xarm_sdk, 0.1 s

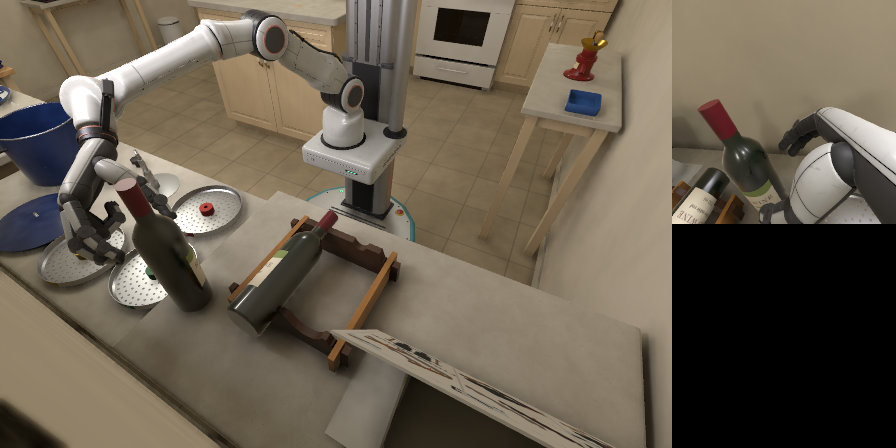R 848 39 161, -3 77 -63, 100 3 -1, 92, tips 21 10 177, 34 123 179, 9 124 179, -14 57 94, -30 56 85. Base. Camera 1010 570 595, -58 -38 -72, -52 85 -3
arm.set_servo_cartesian([848.0, 39.2, 161.5, -179.1, -50.8, 90.8])
arm.set_gripper_position(573)
arm.move_thumb(21.2, 10.1, 176.8)
arm.move_index(33.5, 122.9, 178.5)
arm.move_middle(9.0, 123.5, 178.5)
arm.move_ring(-13.9, 57.3, 93.8)
arm.move_little(-30.0, 55.8, 84.8)
base.move(0.0, 0.0, 0.0)

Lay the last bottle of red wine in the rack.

arm.set_servo_cartesian([849.7, 46.0, 158.9, -180.3, -50.7, 91.2])
arm.set_gripper_position(574)
arm.move_thumb(21.3, 9.7, 176.9)
arm.move_index(33.5, 123.0, 178.5)
arm.move_middle(9.0, 123.7, 178.6)
arm.move_ring(-13.9, 57.4, 93.5)
arm.move_little(-30.1, 55.9, 84.5)
